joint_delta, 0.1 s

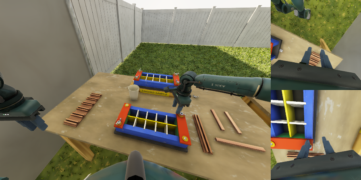R joints 95 49 -107 96 -88 77 134, 482 -250 106, -1 0 -100, 100 4 -1, 42. L joints 120 92 -108 131 -82 101 -140, 298 369 215, -1 0 -100, -2 100 0, 30. Torso joints 457. Base. Head 0 38. Camera 115 0 535, 79 0 -62, 0 -100 0

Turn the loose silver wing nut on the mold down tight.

R501505498482500496362499 L500499500500500499501500 B500500500
